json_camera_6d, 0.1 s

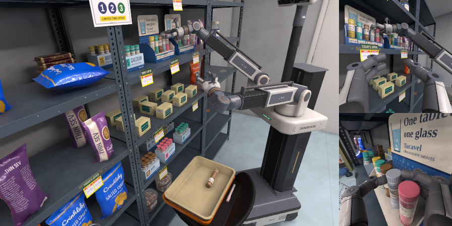R -49 -481 1213, -89 35 -29, -42 -37 83, 23, tips 0 -22 130, 12 18 130, -12 17 130. L 190 -214 1062, -21 -71 68, 98 -13 17, 41, tips 0 30 145, 12 -29 146, -12 -29 147. Camera 1657, -4 -89 -45
{"right": {"position": [-0.049, -0.481, 1.213], "rotation": [-0.184, -0.857, -0.482, -0.421, -0.375, 0.826], "gripper": 0.023, "thumb": [0.000, -0.022, 0.130], "index": [0.012, 0.018, 0.130], "middle": [-0.012, 0.017, 0.130]}, "left": {"position": [0.190, -0.214, 1.062], "rotation": [0.037, -0.697, -0.716, 0.977, -0.125, 0.172], "gripper": 0.041, "thumb": [0.000, 0.030, 0.145], "index": [0.012, -0.029, 0.146], "middle": [-0.012, -0.029, 0.147]}}

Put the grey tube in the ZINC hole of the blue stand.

{"right": {"position": [-0.049, -0.476, 1.215], "rotation": [-0.185, -0.856, -0.482, -0.420, -0.375, 0.826], "gripper": 0.008, "thumb": [0.000, -0.011, 0.124], "index": [0.012, 0.008, 0.125], "middle": [-0.012, 0.008, 0.126]}, "left": {"position": [0.190, -0.214, 1.062], "rotation": [0.037, -0.697, -0.716, 0.977, -0.125, 0.172], "gripper": 0.042, "thumb": [0.000, 0.030, 0.145], "index": [0.012, -0.029, 0.146], "middle": [-0.012, -0.029, 0.147]}}
